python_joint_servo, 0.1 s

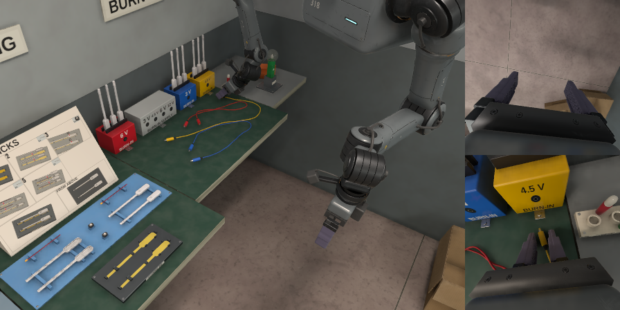R joints 4 67 -110 79 40 -50 -38, 70 -633 819, 33 -60 -73, -88 -48 0, 26. L joints -27 -8 10 129 37 -100 68, 260 299 987, 9 -13 -99, -89 -46 -2, 94. Torso joints 629. Base. Camera 778 722 1719, -38 -67 -63, -88 48 2
right.servo_j([0.074, 1.177, -1.914, 1.387, 0.698, -0.873, -0.664])
right.gripper.move(0.026)
left.servo_j([-0.470, -0.141, 0.172, 2.256, 0.646, -1.740, 1.189])
left.gripper.move(0.094)
torso.move(0.629)
base.move(0.000, 0.000, 0.000)

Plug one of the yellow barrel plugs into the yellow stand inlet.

right.servo_j([0.070, 1.172, -1.923, 1.383, 0.720, -0.870, -0.679])
